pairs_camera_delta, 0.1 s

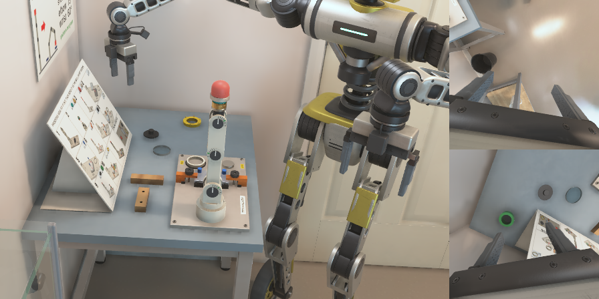R -329 -234 1789, -3 85 52, 69 40 -61, 78. L 290 55 1089, -8 86 51, 83 34 -44, 110. Base. Camera 936, 8 -86 -51

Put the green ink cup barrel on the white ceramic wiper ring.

R: position x=-33 y=-33 z=+11 rotation rx=-0.1 ry=-3.8 rz=-0.5 grip=-3 | L: position x=+0 y=+0 z=+0 | base forward=+0 left=+0 turn_left=+0.0
